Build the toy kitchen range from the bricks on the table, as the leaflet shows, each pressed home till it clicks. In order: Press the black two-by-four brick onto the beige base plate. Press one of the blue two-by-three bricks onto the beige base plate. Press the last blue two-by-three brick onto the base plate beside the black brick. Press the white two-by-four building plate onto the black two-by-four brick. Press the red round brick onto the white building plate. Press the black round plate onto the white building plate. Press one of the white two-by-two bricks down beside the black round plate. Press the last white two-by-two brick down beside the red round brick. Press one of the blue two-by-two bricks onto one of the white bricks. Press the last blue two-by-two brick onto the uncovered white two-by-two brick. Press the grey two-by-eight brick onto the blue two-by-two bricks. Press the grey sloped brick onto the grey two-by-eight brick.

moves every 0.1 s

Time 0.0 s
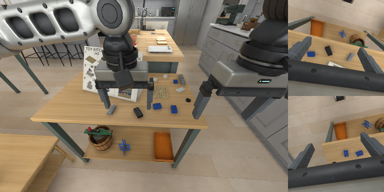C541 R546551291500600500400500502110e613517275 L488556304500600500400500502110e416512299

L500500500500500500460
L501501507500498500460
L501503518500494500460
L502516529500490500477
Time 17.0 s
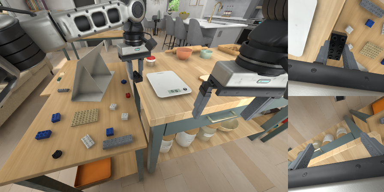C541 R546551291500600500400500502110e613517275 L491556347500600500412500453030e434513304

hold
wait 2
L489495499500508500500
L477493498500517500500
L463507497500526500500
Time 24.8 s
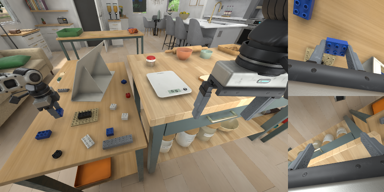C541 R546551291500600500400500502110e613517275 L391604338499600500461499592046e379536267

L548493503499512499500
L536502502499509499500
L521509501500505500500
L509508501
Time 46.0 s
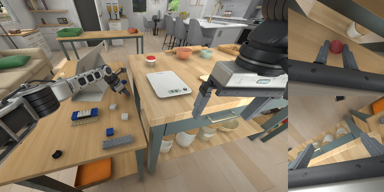C541 R546551291500600500400500502110e613517275 L472607382544587525549500413030e423549302

L487479466500501500500e450488482
L482487455500502500500e446489475
L480491448499503500500e448492469
L474494445499503500500e451494465
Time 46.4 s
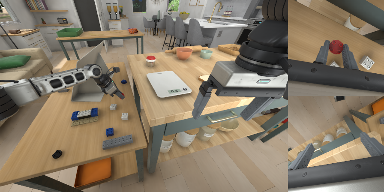C541 R546551291500600500400500502110e613517275 L466600365544587525547501412030e401544292

L468495448499503499500e454492461
L460496455499503499500
L452495465499503500500
L445495475499504500500
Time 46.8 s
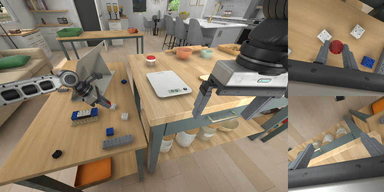C541 R546550291500600500400500502110e613517275 L449597346545586523544501410030e383541275

L441495484
L440497490499503500500
L441500493
L452505496500502500500
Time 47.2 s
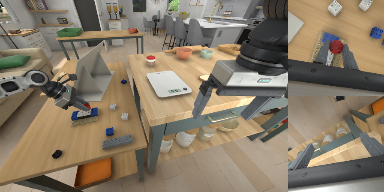C541 R546550291500600500400500502110e613517275 L424596340546587520540500408030e376539261

L469513497
L485514499
L495508500
hold
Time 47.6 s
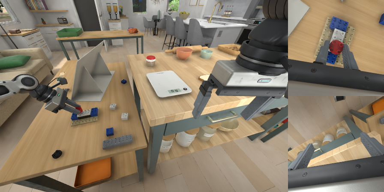C541 R546551291500600500400500502110e613517275 L416600339546586520539500408030e375540259

hold
L500503500
L499506500500501500500
L499507500
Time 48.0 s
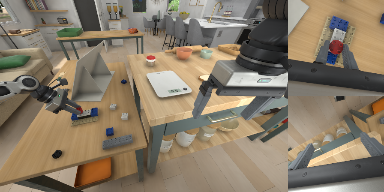C541 R546551291500600500400500502110e613517275 L416602339546586519539500408030e375540259

L500506501
L500507501
L500508500
L500508500
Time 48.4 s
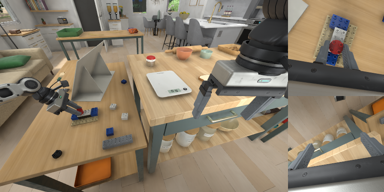C541 R546551291500600500400500502110e613517276 L416604340547586520538500408030e375541260

L500510499
L500510499
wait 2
L500505500
L500502500
